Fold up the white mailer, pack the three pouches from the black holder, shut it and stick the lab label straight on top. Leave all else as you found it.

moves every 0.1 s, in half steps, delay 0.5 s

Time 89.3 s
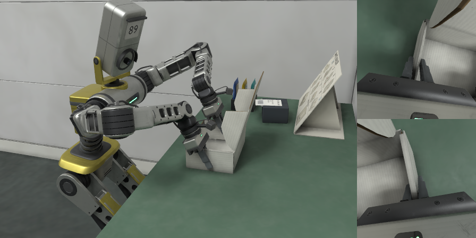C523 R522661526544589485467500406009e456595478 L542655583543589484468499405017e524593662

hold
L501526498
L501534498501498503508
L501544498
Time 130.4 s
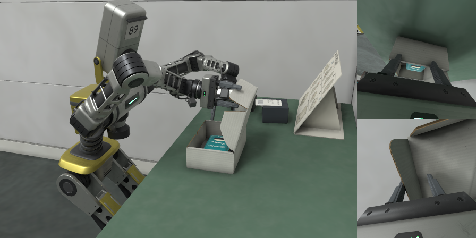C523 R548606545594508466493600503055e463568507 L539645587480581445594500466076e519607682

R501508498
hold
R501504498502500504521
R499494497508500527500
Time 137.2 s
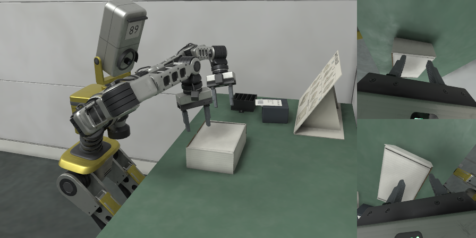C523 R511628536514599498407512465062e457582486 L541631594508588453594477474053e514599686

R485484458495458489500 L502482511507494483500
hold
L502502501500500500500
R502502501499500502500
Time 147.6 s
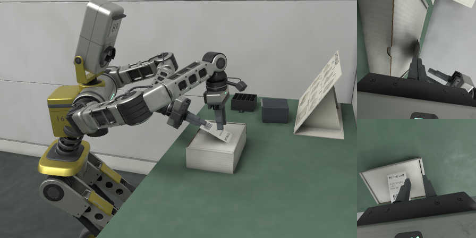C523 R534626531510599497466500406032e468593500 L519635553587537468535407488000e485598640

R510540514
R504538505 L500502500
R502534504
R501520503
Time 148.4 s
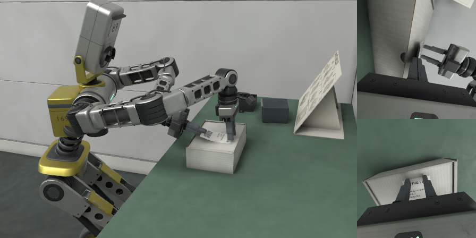C523 R542643545510599496466500406032e476599509 L519641553589531468529405490000e485602638

hold
hold
L501498503500500500510
L501496503500500500512
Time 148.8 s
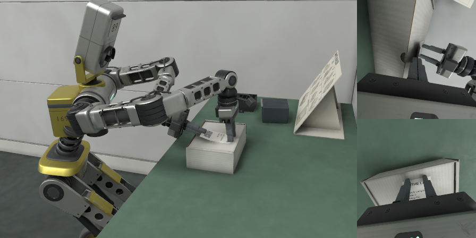C523 R542644545510599496466500406032e476600509 L519641553589531468529405489000e485602638

L500496500
L497494501501500503500
L479488510504500515500
L462484520507500532513
L477486533501504547500
L500488546491510559518
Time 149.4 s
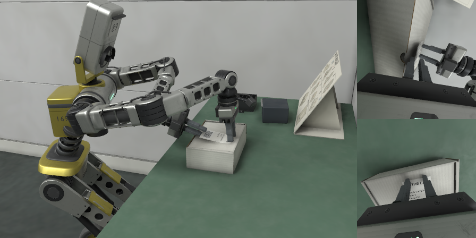C523 R542644545510599496466500406032e476600509 L519641553589531468529405489012e485602638

L517490556481512570500
L529490554478514575520
L542496541479520573500
L549502527479524568522
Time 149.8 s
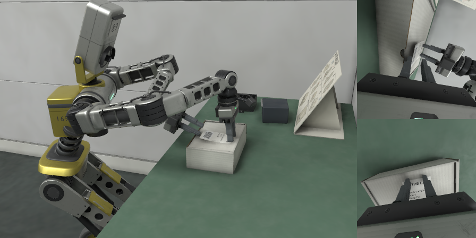C523 R542644545511599496466500406032e476600509 L514638556583546468544411486025e486599645

L549506510481524555500
L546510500487522544500
L543512494489522541511
L539516493489520534500
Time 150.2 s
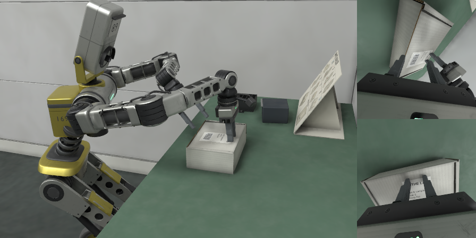C523 R542644545510599496466500406032e476600508 L517636567552573456578439490063e487603663

L532520496492514526500
L528522498494512523500
L518530498495508514500
L508540498498502506500
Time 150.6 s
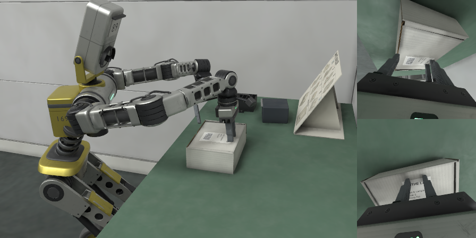C523 R542644545510599496466500406032e476600509 L528636570508580440595476481085e488613663

R487508505 L506532502
R470508511
R458508515e484492477 L503526502
R455508515
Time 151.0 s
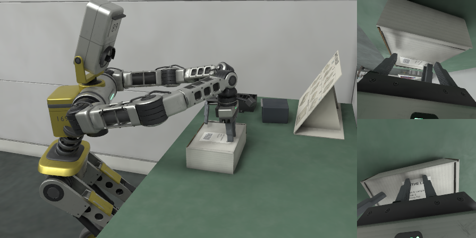C523 R542644545510599496466500406032e476600509 L535640569482574435595496469096e488615647

R455508515
R457508516 L506526499
R457508516
R457508516
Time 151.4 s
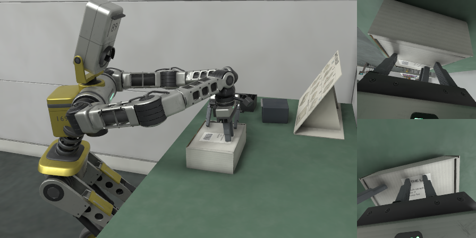C523 R538644546511599496466500406032e474599505 L535643569479572434594497467096e488617645

R455510515
R458510515
R470508511
R485508504
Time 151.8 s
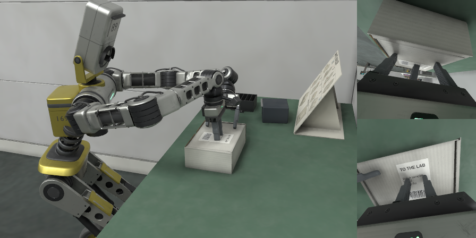C523 R530644549511599496466500406032e472598502 L535643569478572434594497466096e488617645

R497508501
hold
L507524500
R499480494 L510500517507496497500
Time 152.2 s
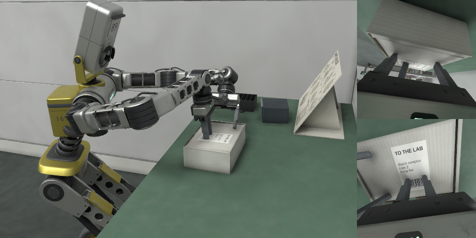C523 R520645553511599496466500406032e469598499 L535643569478572434594497466096e488617645

R494444488500500500513 L514464539509496494491
R478426468498500492500 L507438568515500481500
R458436442495500487513 L488438584524506468484
R449448426496500485500e430488439 L484450591531508463500
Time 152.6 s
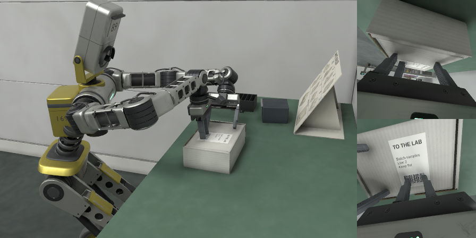C523 R518645553511599496466500406032e469598499 L535643569478572434594497466095e488617645

R447452422494500484512 L484454593532508461492
R444452423494500484500 L481452594532510461500
R446452424493502485500 L480454593532510461500
R463466448494502491500 L487468564524506473500
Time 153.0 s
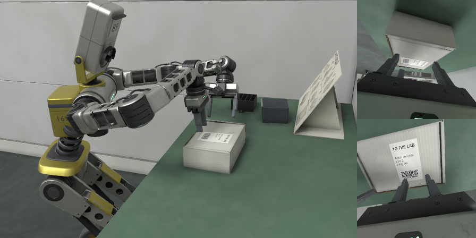C523 R515633548514599495467500406057e466595496 L536634579486579440593490465078e489612651

R485486480498500496500 L495488525510502490500
hold
hold
hold
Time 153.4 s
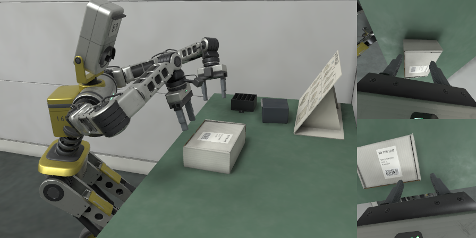C523 R503623531526596491466501406070e450594483 L532624600509592461585473455070e485603670

hold
hold
hold
hold
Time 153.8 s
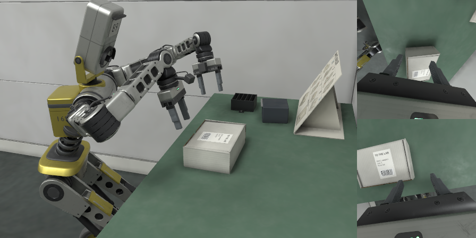C523 R499619526529595490466500406070e443596479 L530621606516593468582469451070e483599677

hold
hold
hold
hold
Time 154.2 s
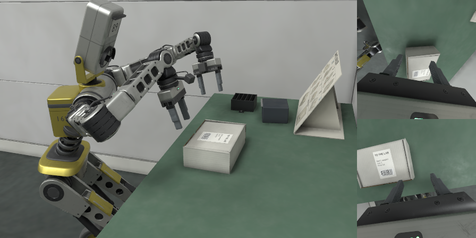C523 R499619526529595490466500406070e443596479 L530621606516593468582469451070e483599677

hold
hold
hold
hold
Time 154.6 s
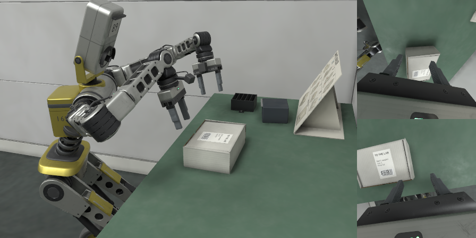C523 R499619526529595490466500406070e443596479 L530621606516593468582469451070e483599677

done
